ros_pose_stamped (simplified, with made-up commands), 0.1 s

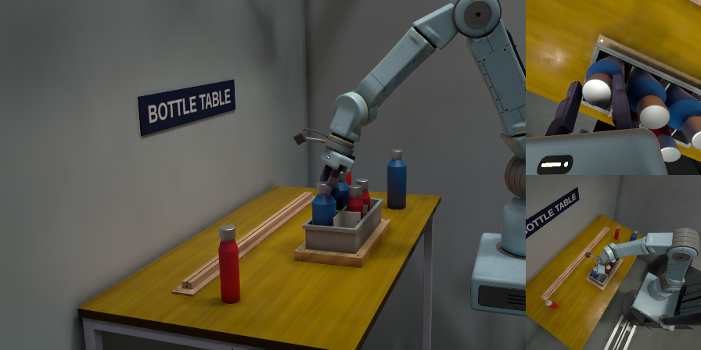R 524 169 165, 36 25 -90, 56 -83 -1, 39. Base. Camera 89 1539 515, 38 -90 -22, -92 -38 -4
pose: {position: {x: 0.5242, y: 0.1690, z: 0.1651}, orientation: {x: -0.932, y: -0.284, z: -0.212, w: 0.069}}
gripper: {position: 0.0395}
base: {forward: 0.0000, left: 0.0000, turn_left: 0.000}

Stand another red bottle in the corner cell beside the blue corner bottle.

pose: {position: {x: 0.5256, y: 0.1672, z: 0.1711}, orientation: {x: -0.932, y: -0.284, z: -0.212, w: 0.069}}
base: {forward: 0.0000, left: 0.0003, turn_left: 0.000}
